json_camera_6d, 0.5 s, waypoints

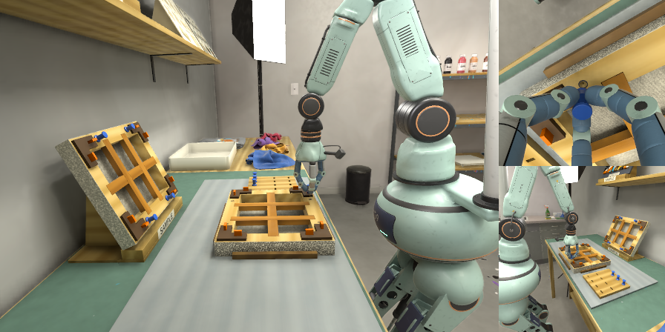R 190 67 923, 5 96 26, -89 16 -43, 9, tips 0 -11 147, 10 6 147, -12 7 147. Base. Camera 398, -4 -97 -26
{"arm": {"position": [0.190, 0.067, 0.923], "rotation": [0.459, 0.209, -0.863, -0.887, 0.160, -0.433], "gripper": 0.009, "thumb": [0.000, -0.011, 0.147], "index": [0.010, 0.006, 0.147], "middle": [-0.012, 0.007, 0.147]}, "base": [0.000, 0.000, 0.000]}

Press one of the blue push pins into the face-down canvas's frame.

{"arm": {"position": [0.190, 0.073, 0.924], "rotation": [0.457, 0.204, -0.866, -0.888, 0.159, -0.431], "gripper": 0.000, "thumb": [0.000, -0.009, 0.146], "index": [0.006, 0.004, 0.145], "middle": [-0.008, 0.005, 0.145]}, "base": [0.000, 0.000, 0.000]}
